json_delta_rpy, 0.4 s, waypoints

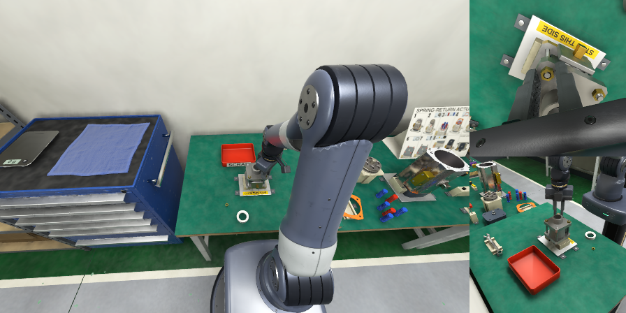R 423 -4 143, 0 0 -100, -69 73 0, 20. Base. Head -3 50. Camera 18 149 753, 64 -3 -77, -5 -100 0

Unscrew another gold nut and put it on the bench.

{"arm": {"position": {"x": -0.2, "y": -0.6, "z": 0.1}, "rotation": {"roll": 0.0, "pitch": 0.0, "yaw": 0.2}, "grip": 0.09}, "base": {"forward": 0.4, "left": -0.2, "turn_left": 0.0}, "head": {"pan": 0.1, "tilt": -0.1}}
